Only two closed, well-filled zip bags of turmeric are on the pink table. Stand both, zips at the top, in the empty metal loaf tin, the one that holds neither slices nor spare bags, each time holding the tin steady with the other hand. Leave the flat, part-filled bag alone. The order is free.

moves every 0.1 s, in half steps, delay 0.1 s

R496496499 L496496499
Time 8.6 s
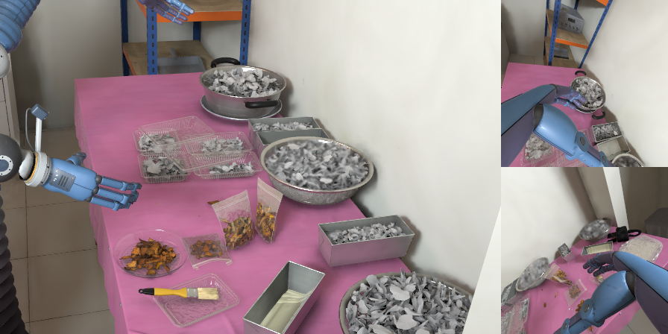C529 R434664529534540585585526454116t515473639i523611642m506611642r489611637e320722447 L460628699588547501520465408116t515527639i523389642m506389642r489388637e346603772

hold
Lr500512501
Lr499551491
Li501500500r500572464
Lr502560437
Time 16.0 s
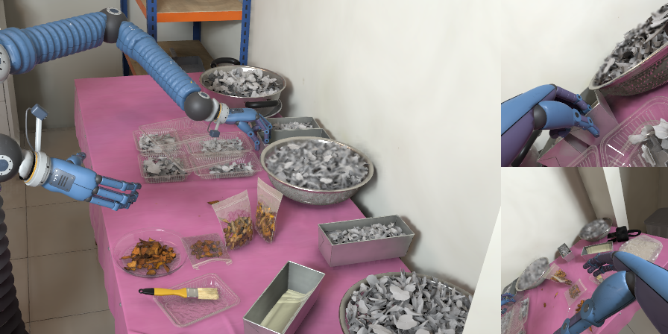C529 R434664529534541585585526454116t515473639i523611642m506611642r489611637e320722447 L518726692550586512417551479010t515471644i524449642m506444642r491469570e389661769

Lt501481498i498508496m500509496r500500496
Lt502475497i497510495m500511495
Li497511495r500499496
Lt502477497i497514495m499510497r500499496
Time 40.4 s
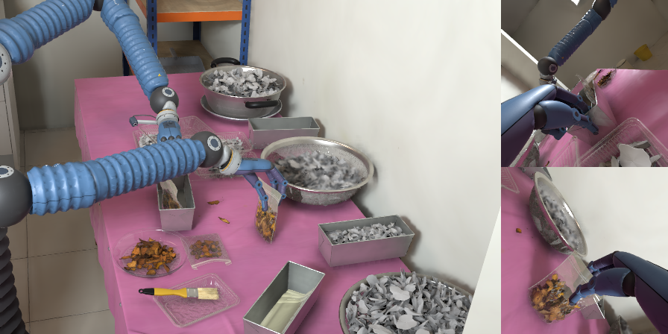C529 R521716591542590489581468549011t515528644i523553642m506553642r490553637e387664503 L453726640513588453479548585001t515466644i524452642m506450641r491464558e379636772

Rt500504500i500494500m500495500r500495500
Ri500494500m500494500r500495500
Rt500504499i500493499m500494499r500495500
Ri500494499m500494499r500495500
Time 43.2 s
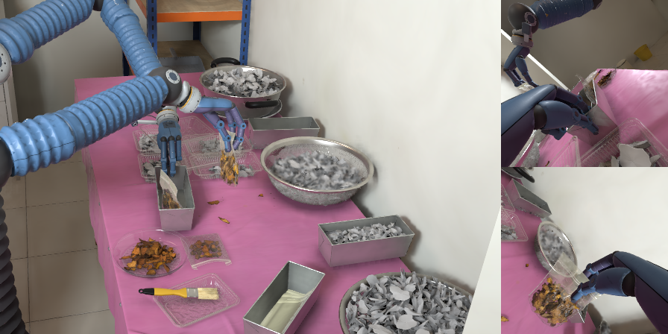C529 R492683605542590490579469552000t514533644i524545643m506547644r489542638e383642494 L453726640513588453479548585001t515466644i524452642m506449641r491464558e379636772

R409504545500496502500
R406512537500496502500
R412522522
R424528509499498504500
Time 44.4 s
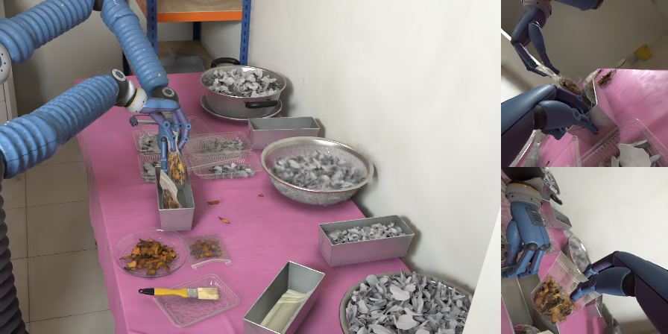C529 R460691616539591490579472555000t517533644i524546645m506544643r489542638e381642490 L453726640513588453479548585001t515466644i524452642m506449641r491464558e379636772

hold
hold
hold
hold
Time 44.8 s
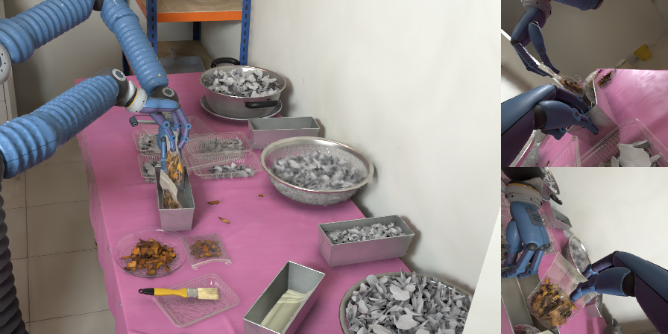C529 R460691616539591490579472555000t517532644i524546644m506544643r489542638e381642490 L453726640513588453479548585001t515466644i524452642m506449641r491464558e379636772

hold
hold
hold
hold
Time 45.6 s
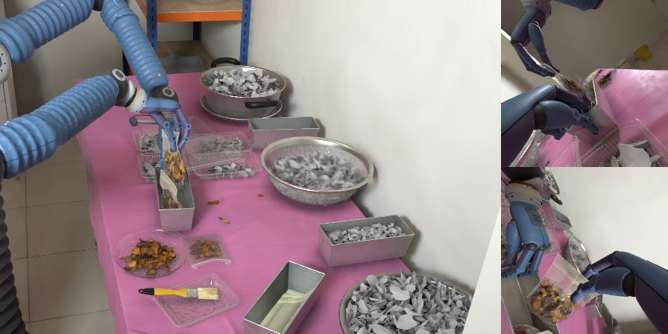C529 R460691616539591490579472555000t514531644i524545644m506545643r489542638e381642490 L453726640513588453479548585001t515466644i524452642m506449641r491464558e379636772

hold
hold
hold
hold
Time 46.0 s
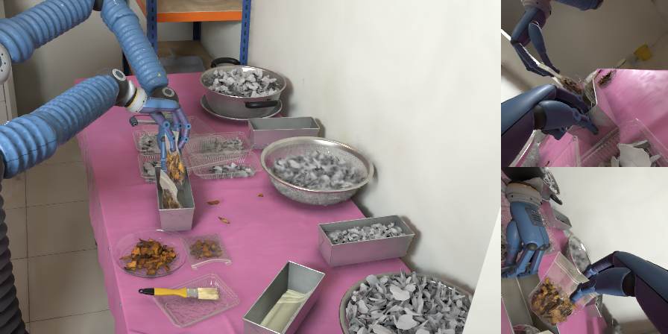C529 R460691616539591490579472555000t515531644i523545644m506544643r489542638e381642490 L453726640513588453479548585001t515466644i524452642m506449641r491464558e379636772

hold
hold
hold
hold
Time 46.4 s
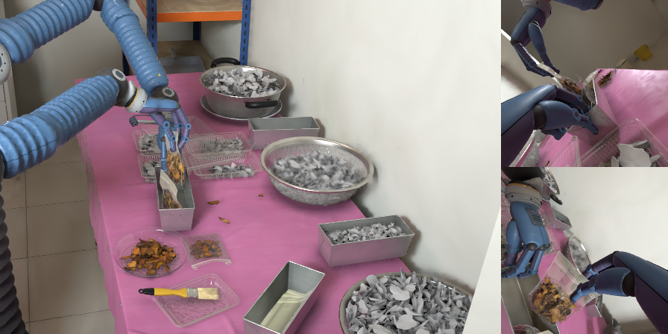C529 R460691616539592490579472555000t515531644i523545644m506544643r489542638e381642490 L453726640513588453479548585001t515466644i524452642m506449641r491464558e379636772

hold
hold
hold
hold
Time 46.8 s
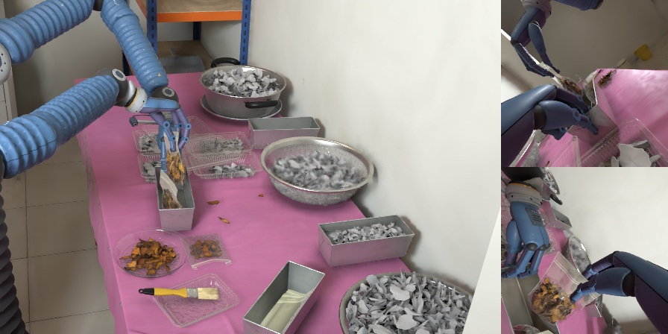C529 R460691616539592490579472555000t515531644i523545644m506544643r489542638e381642490 L453726640513588453479548585001t515466644i524452642m506449641r491464558e379636772

hold
hold
hold
hold
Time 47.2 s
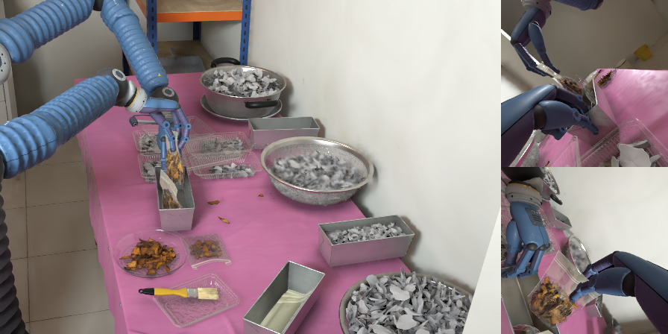C529 R460691616539592490579472555000t517531644i524546644m506544643r489542638e381642490 L453726640513588453479548585001t515466644i524452642m506449641r491464558e379636772

hold
hold
R500510500500498498500
R502526500500496498500e506532503
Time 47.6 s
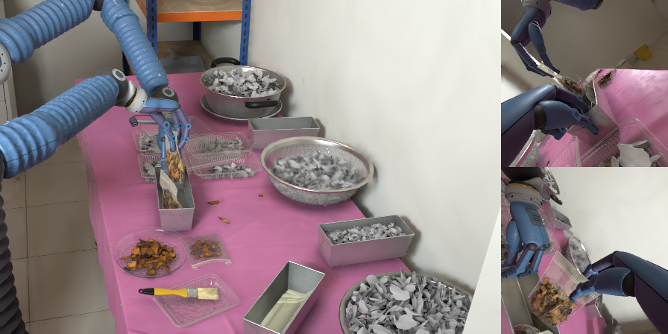C529 R460691616539591490579472555000t517531644i524546644m506543643r489542638e381642490 L453726640513588453479548585001t515466644i524452642m506449641r491464558e379636772

R500542498500494500500
R500554498500492500500
R498560498500492500500
R496560497500494500500
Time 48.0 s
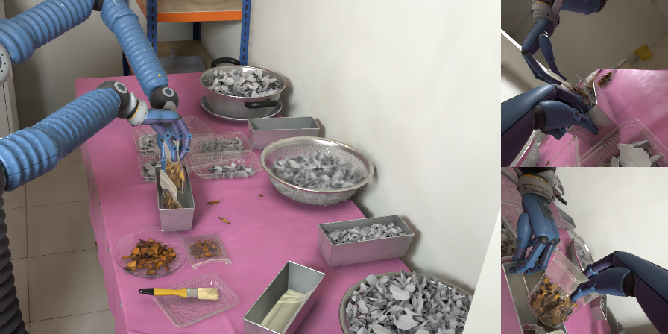C529 R461700616540591492576472559000t516531644i524546644m506544643r489542638e381649489 L453726640513588453479548585001t515466644i524452642m506449641r491464558e379636772

R498552500
R498546500
R498534500 Lt500490499i498505498m500503499
R496524499
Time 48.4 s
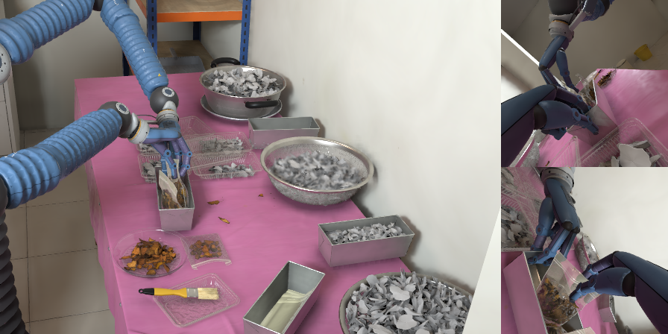C529 R461712616540591493574472561000t517531644i524546644m506543642r489542638e381657488 L453726640513588453479548585001t515466644i524452642m506449641r491464558e379636772

R496512499t498508500i499496497m500501500r500504500
Rt498499500i500506498m500510500r500512500
Rt498493500i500515499m500514499
Rt499490500i499514499m500515500r500513500
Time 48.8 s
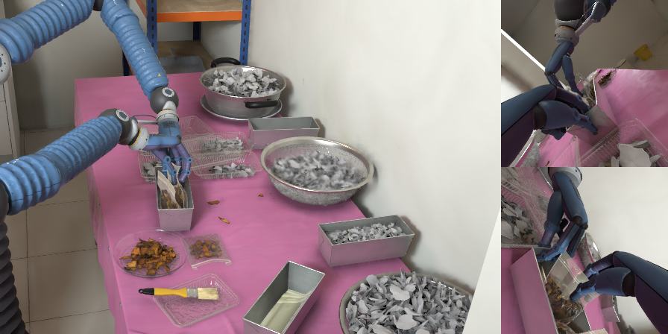C529 R461716616540591493574472561000t516532644i524547643m506546642r489547638e381659488 L453726640513588453479548585001t514466644i524451643m506449642r491464558e379636772

Rm500511500
Rt500495500i500502500m500504501
Rr500502500
Rt500499500i500499500m500498500
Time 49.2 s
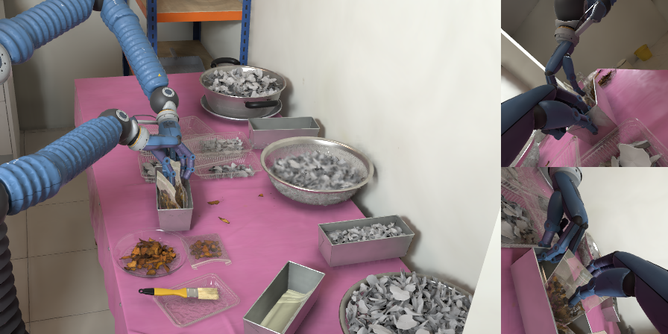C529 R461716616540591493574472561023t515523644i523561642m506562642r489560638e381659488 L453726640513588453479548585001t514466644i524451643m506449642r491464558e379636772

Rt500501500
hold
hold
hold
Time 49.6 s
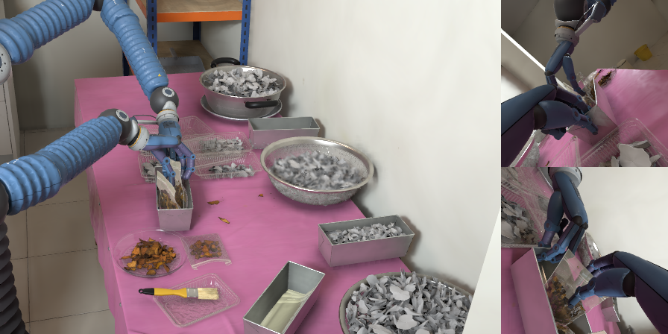C529 R461716616540591493574472561022t515523644i523560642m506560642r489561638e381659488 L453726640513588453479548585001t514466644i524451643m506449642r491464558e379636772

hold
hold
hold
hold
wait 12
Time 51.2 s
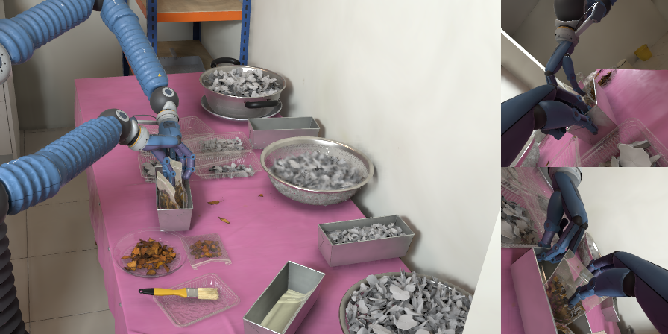C529 R461716616540591493574472561022t515523644i523560642m506560642r489561638e381659488 L453726640513588453479548585001t514466644i524451643m506449642r491464558e379636772

hold
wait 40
R498480500 Lt502483498i498509496m500507496r500501501
R498460500t500498500i500502500m500502500r500502500 Lt502476496i497512494m499510494
R498434500t500494500i500505500m500505500r500506500 Lt502476496
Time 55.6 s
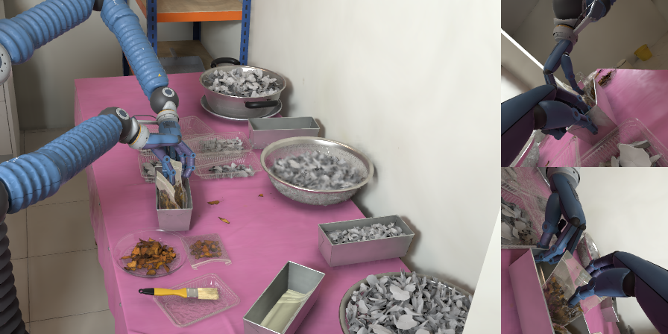C529 R461713616540591493574472561022t515523644i523560642m506560642r489561638e381659488 L453726640513588453479548585000t514465644i524451643m507449642r491464558e379636772

R495416495t500491500i500508500m500509500r500509500 Lt502476496i496513494m499511495r500500499
R485408478t500490499i500510500m500510500r500510500 Lt503476496
R472414456t500491499i500509500m500509500r500508500e475454462 Lr500499499
R459434433e464470442
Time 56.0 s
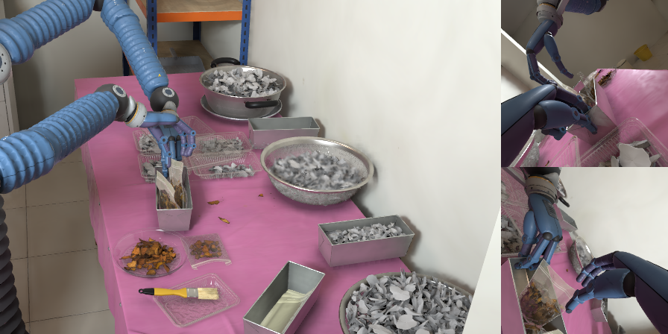C529 R459697613540591493574472561042t515514644i523570642m506570642r489571638e380648486 L453726640513587453479548585000t514465643i524452643m506449642r491465558e379636772

R451454418
R450468414 L498496500492500499500
R452464416 L498492502482500497500e488538512
R449468418 L497484504479500495500e486534512
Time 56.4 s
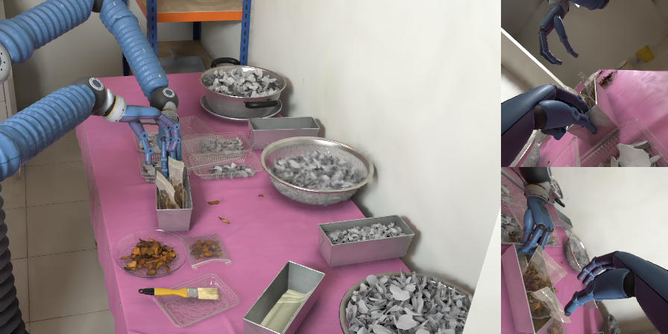C529 R449687596541591493574471561049t515510644i523574642m506574642r489574638e369642471 L453726640513586450479552583000t514465643i524452643m506449642r491464557e378637773

R448466414 L497472504480500495500
R448466414 L498452502
R453470420 L496434499496500499500t504476497m500513493
R463476438 L500416502498496500500
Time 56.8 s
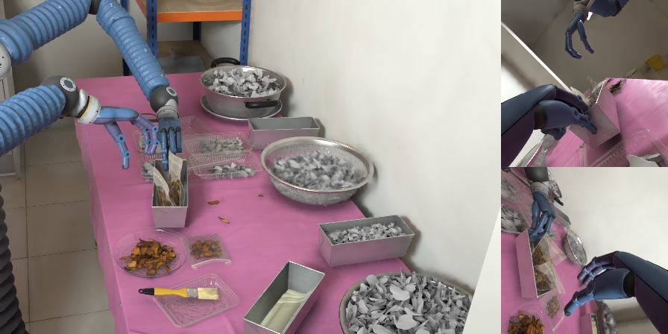C529 R438681578541591493574472561049t515510644i523574642m506574642r489574638e354638454 L453719640515580441480561577000t513465643i524451643m506448643r491464557e374640775

R474482456 L505406507498490500500
R485488478 L515416520498480500500
R493494493 L522436531498470500500e454488513
L530458541498464500500e453516519
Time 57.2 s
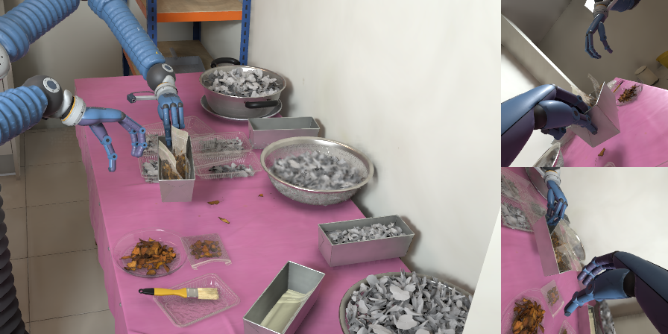C529 R434678570540591493574472561049t515510644i523574642m506574642r489574638e344636446 L456702643521579443472561574000t514465643i524452643m507448643r491464557e367629776

L536472544498464498500e461534521
L536484544498464498500m498514492e467546519
L534488543500464500500
R496498497 L534490541500466500500e477562517
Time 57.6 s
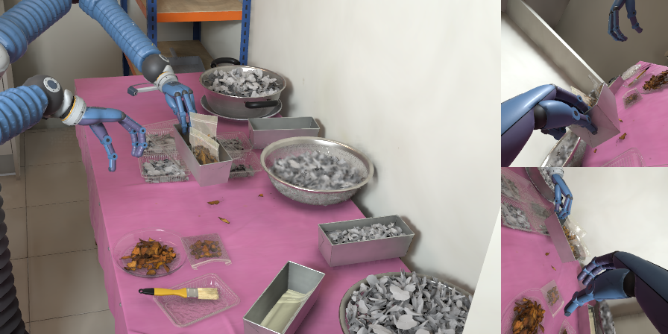C529 R434678570540591493574472561049t515510644i523574642m506574642r489574638e344636446 L464697653536579450453561564000t514465643i524452643m507448643r491464557e357633780

L538488542500464498500e484560514
L542490543500462498500
L544492543500462498500
L545492541500462498500t505475497m499514491
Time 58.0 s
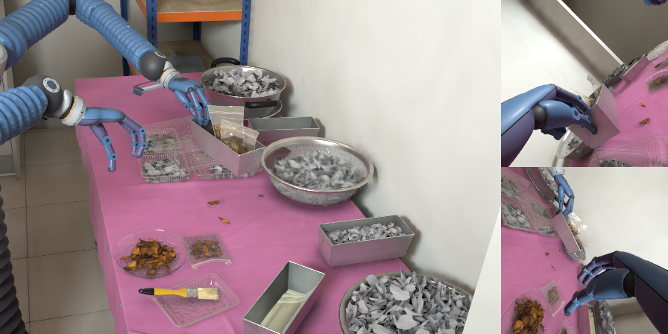C529 R434678570540591493574472561049t515510644i523574642m506574642r489574638e344636446 L474696663547580462438561549000t514465644i524452643m507448643r491464557e353644783

L547492539500462498500
L547494537500462498500
L549496535500462498500
L549498535500462498500
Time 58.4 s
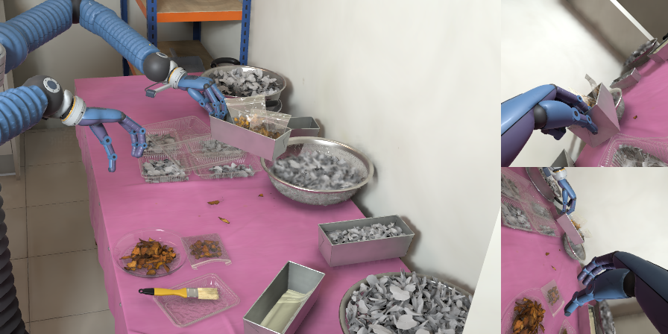C529 R434678570540591493574472561049t515510644i523574642m506574642r489574638e344636446 L485696672556580477426561530000t514465644i524452643m507448643r491464557e356651783

L550498534500462498500
L550500534500462498500
L552500532501462496500
L554500530503462496500
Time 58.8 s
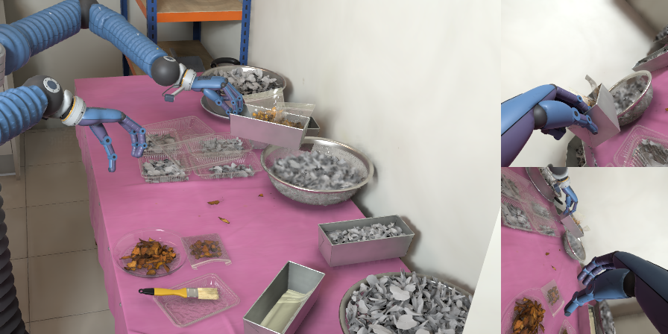C529 R434678570540591493574472561049t515510644i523574642m506574642r489574638e344636446 L497697681560579493421561508000t514465644i524452643m507448643r491464557e364654780

L554500530502462498500
L556502530500464498500
L558502533500468498500
L552502532502476498500
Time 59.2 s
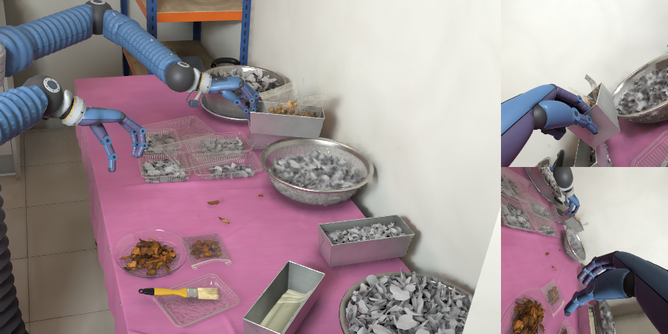C529 R434678570540591493574472561049t515510644i523574642m506574642r489574638e344636446 L509699689560579509422561487000t514465644i524452643m507448643r491464557e377657776

L541500524502486498500
L524496516
hold
R496496499 L498494500
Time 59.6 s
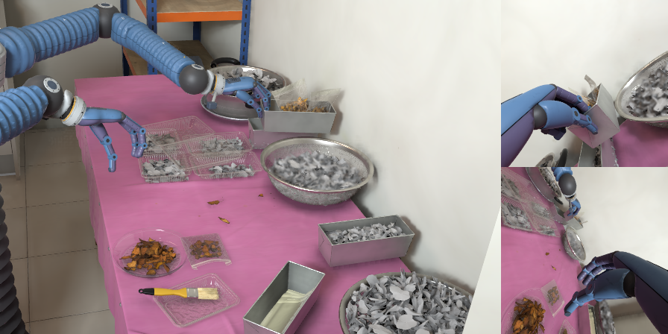C529 R434678570540591493574472561049t515510644i523574642m506574642r489574638e344636446 L517699694559579515423561481000t514465644i524452643m507449642r491464557e383658772

hold
hold
L498496500
hold
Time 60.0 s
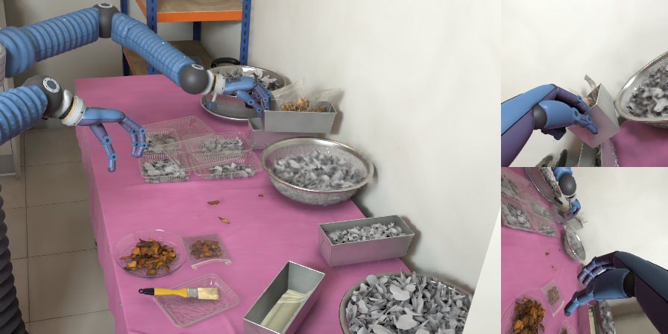C529 R434678570540591493574472561049t515510644i523574642m506574642r489574638e344636446 L517699694559579515423561481000t514465644i524452643m507449642r491464557e383658772

R498496502
Lt506475496m498514491
L498494500
hold
hold
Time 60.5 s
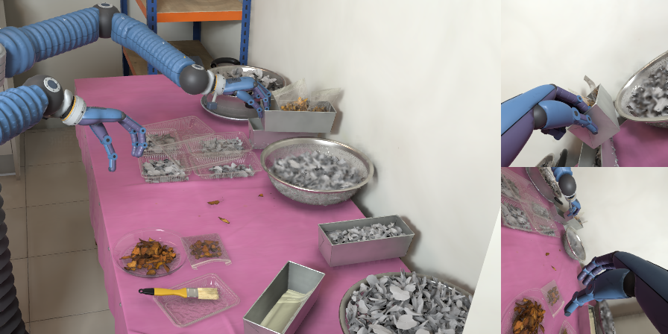C529 R434678570540591493574472561049t515510644i523574642m506574642r489574638e344636446 L517700694559579515423561481000t515466644i524451643m505449642r491464557e383658772

hold
hold
hold
hold
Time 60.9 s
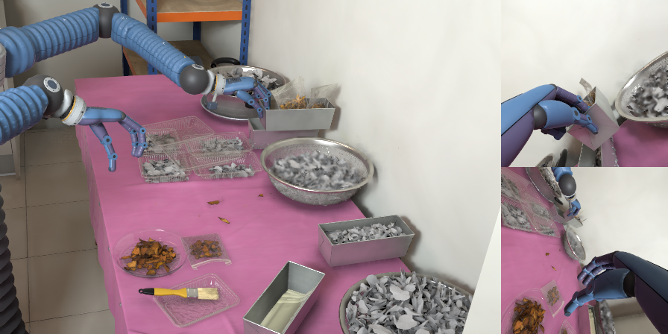C529 R434678570540591493574472561049t515510644i523574642m506574642r489574638e344636446 L518700694559579515423561481000t515466644i524451643m505450642r491464557e383658772

Lt504475496
hold
hold
hold
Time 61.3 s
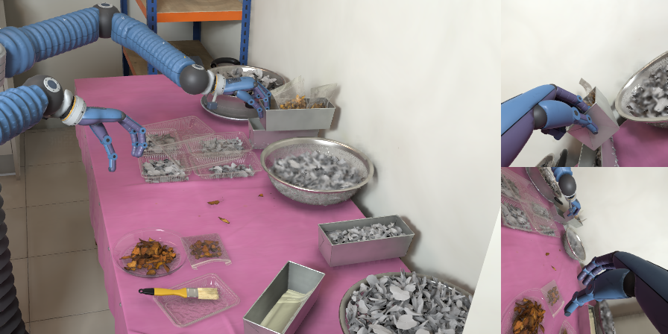C529 R434678570540591493574472561049t515510644i523574642m506574642r489574638e344636446 L518700694559579515423561481000t515465644i524451643m505450642r491464557e383658772

hold
hold
hold
Lt503475497i496514493
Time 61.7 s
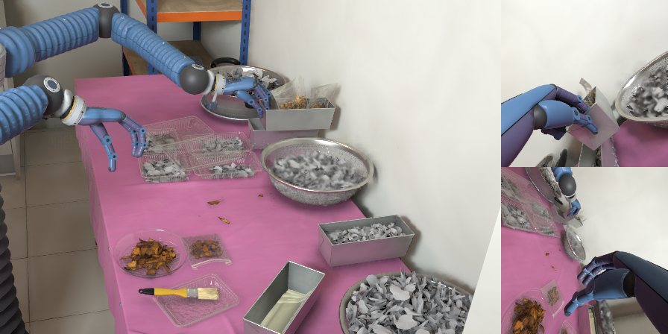C529 R434678570540591493574472561049t515510644i523574642m506574642r489574638e344636446 L518700694559579515423561481000t515465644i524451643m505450642r491464557e383658772

hold
hold
hold
hold
